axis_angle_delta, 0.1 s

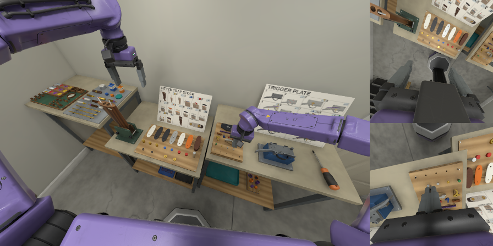R 488 -226 955, 1 1 -100, 23 97 1, 3. L 545 263 1257, 0 0 -100, 0 -100 0, 94. Base. Camera 127 8 1529, 64 6 -77, 9 -100 0

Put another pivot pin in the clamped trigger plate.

right position: 0.4 -7.3 2.3; rotation: -0.02 0.04 -1.00 13.3; gripper: 0.0
left position: 0.0 -0.1 0.0; rotation: 0.75 -0.64 -0.14 0.1
base: 0.0 0.0 0.0
